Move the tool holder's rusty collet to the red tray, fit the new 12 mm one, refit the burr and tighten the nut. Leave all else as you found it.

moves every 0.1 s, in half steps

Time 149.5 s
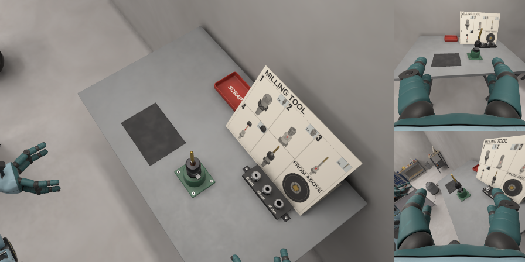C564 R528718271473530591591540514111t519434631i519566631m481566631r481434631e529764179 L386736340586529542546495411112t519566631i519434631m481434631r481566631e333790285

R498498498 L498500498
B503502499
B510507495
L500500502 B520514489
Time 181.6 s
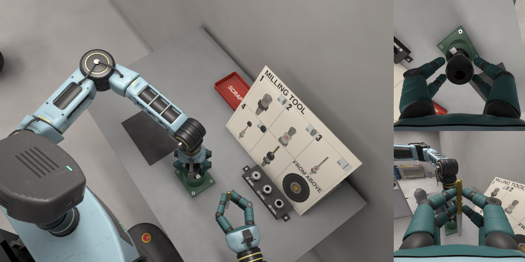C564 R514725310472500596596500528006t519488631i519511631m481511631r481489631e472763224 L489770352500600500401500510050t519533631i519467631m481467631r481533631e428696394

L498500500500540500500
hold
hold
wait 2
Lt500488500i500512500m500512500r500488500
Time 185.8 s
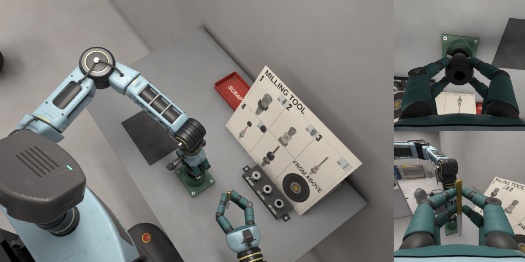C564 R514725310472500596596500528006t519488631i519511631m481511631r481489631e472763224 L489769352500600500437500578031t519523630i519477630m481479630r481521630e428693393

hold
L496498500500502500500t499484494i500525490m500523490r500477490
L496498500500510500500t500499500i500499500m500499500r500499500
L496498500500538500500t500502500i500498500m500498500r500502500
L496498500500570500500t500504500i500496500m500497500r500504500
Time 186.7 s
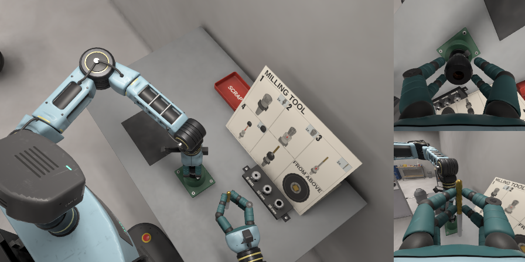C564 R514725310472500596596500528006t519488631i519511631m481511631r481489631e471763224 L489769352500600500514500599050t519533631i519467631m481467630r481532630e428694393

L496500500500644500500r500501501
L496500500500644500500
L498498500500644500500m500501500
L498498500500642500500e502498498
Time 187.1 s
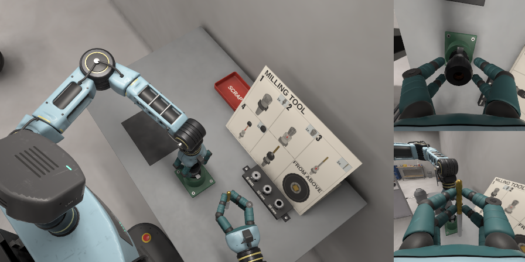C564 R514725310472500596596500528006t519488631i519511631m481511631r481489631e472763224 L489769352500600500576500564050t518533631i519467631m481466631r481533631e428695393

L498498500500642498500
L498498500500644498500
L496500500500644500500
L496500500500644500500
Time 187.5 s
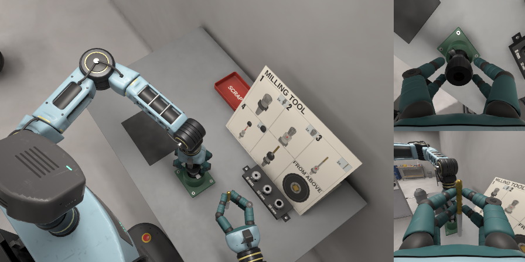C564 R514725310472500596596500528006t519488631i519511631m481511631r481489631e472763224 L489769352500600500597500477050t518533631i519467631m481467631r481533631e428695393

L496500500500642500500
L498498500500642498500
L498498500500644498500
L498498500500644500500e500500500
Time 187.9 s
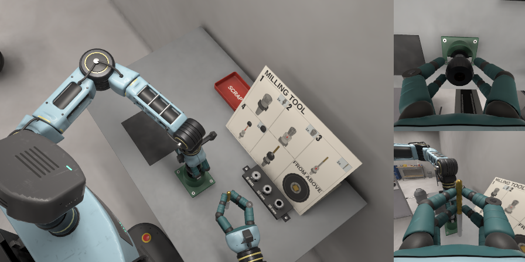C564 R514725310472500596596500528006t519488631i519511631m481511631r481489631e472763224 L489769352500600500549500413050t518533631i519467631m481467631r481533631e428695394

L498500500500644500500
L498500500500644500500
L498500500500644500500
L496498500500642500500
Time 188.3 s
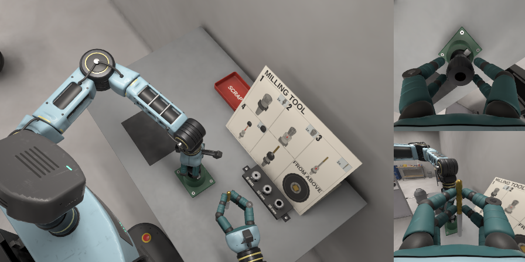C564 R514725310472500596596500528006t519488631i519511631m481511631r481489631e472763224 L489769352500600500468500405050t518533631i519467631m481467631r481533631e428696394

L496498500500642500500e502498498
L496498500500642500500
L498500500500644500500
L498498500500642500500
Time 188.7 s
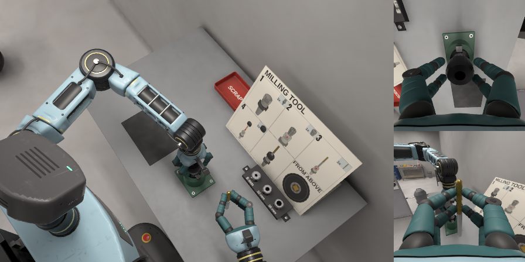C564 R514725310472500596596500528006t519488631i519511631m481511631r481489631e472763224 L489769352500600500409500459050t518533631i519467631m481467631r481533631e428696394

L498500500500632500500
L498500500500614500500
L498500500500576500500
L498498500500540500500
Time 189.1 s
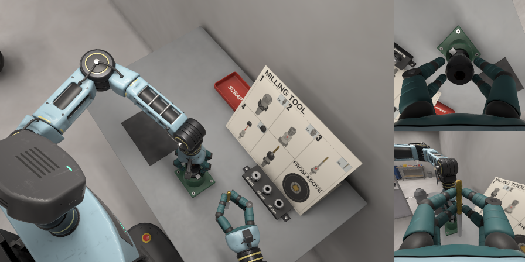C564 R514725310472500596596500528006t519488631i519511631m481511631r481489631e472763224 L489769352500600500402500518050t518533631i519467631m481467631r481533631e428696394

hold
hold
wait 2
L496500500500498500500t500488500i500512500m500512500r500488500
L496500500500496500500
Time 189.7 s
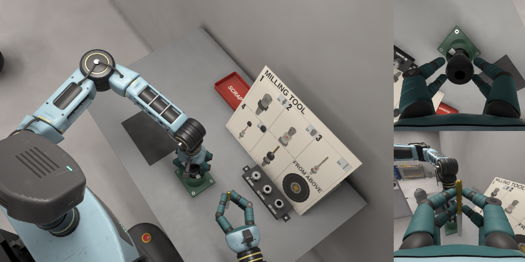C564 R514725310472500596596500528006t519488631i519511631m481511631r481489631e472763224 L489769352500600500402500521047t518531631i519468631m481469631r481531631e428696394

L496500500500494500500t500495500i500505500m500504500r500495500
L498498500500488500500t500494498i500511497m500511497r500489496
L498500500500462500500t500484494i500526490m500525490r500476490
L498498500500432500500t500477491i500534485m500533485r500468485e502492498
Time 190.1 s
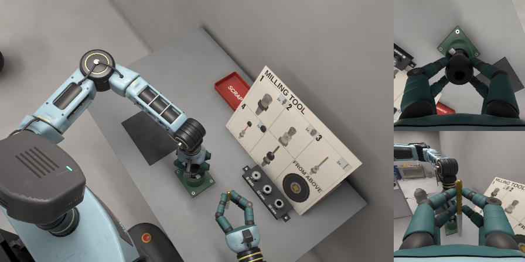C564 R514725310472500596596500528006t519488631i519511631m481511631r481489631e472763224 L489769352499600500401499513034t518525631i519475630m481477630r481522630e428696394

L498498500500398500500r500470486
L498498500500376500500t500477491i500534484m500531485r500469485
L498496500500364500500t500475489i500538480m500535481r500465481
L500496500500358500500t500472487i500541476m500539477r500461477
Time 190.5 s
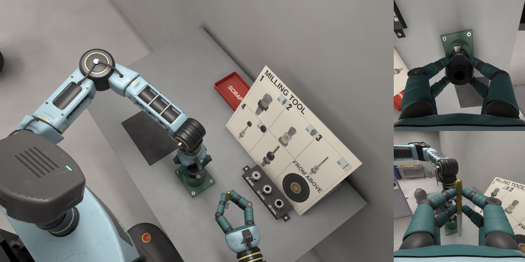C564 R514725310472500596596500528006t519488631i519511631m481511631r481489631e472763224 L489769352499600500413499451032t519524630i519476630m481479630r481521630e428696394

L500496500500356500500t499471486i500543474m500540475r500460475
L500496500500356500500
L500498500500356498500
L500498500500356498500e502492498
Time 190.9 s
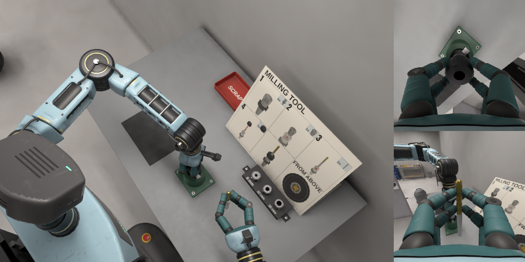C564 R514725310472500596596500528006t519488631i519511631m481511631r481489631e472763224 L489769352499600499467499405031t519524630i519476630m481479630r481521630e428696394

L500498500500356498500
L500498502500356500500
L500498502500356500500
L500498502500356500500
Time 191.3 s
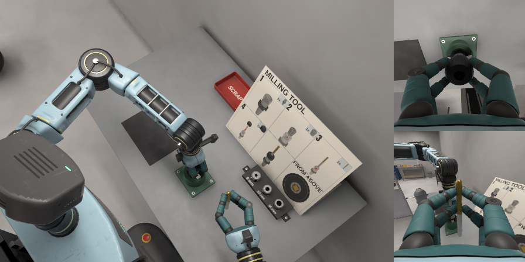C564 R514725310472500596596500528006t519488631i519511631m481511631r481489631e472763224 L489769352500600499557500418031t519523630i519476630m481479630r481521630e428695394

L500498502502356500500
L500498502502356500500
L500498502502356500500e502494498
L500498504500356500500
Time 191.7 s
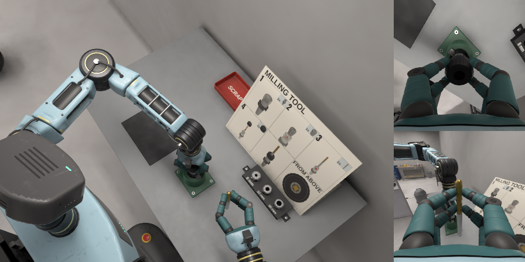C564 R514725310472500596596500528006t519488631i519511631m481511631r481489631e472763224 L489769351500600500597500476031t519523630i519476630m481479630r481521630e428695393

L498498504500358500500
L498498504502358500500
L498498504502356500500e504492496
L498496504502356500500
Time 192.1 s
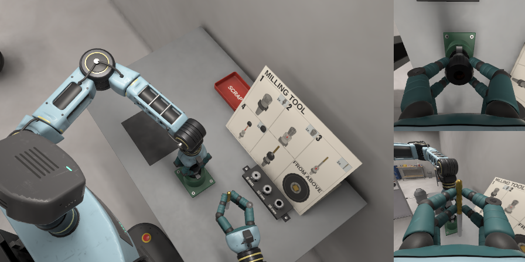C564 R514725310472500596596500528006t519488631i519511631m481511631r481489631e472763224 L489769352500600500577500564031t519523630i519476630m481479630r481521630e428694393

Ri500489496m500489496r500513494 L496496502502356500500
L496498502502356500500
L496496502500356500500i501543473m501540475r501461476
L496496502500358500500
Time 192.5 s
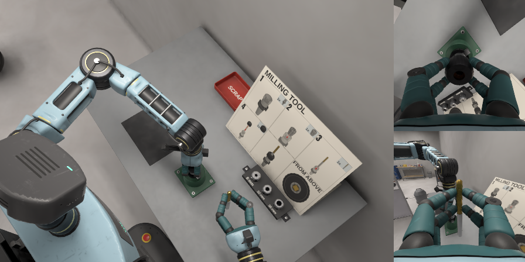C564 R514725310472500596596500528007t519489631i519512631m481512631r481489631e472763224 L490769352500600500505500600031t519523630i519476630m481479630r481521630e428694393

L496496502500370500500
L496496502500388500500e504490496
L496484500500426500500
L496470500
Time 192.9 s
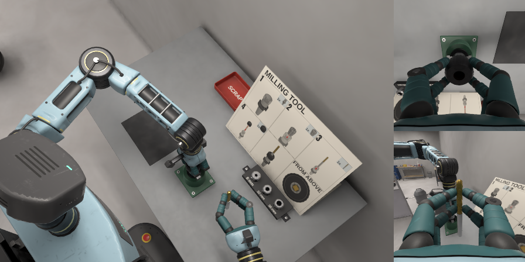C564 R514725310472500596596500528007t519489631i519512631m481512631r481489631e471763224 L489768352500600500442500581031t519523630i519476630m481479630r481521630e428692393

L496460500
L496462500500496500500t499473488i501541476m501537478r501464480
L498470500t499479492i501534483m501530485r501471486
L498480500t499476490i501538479m501534481r501466483
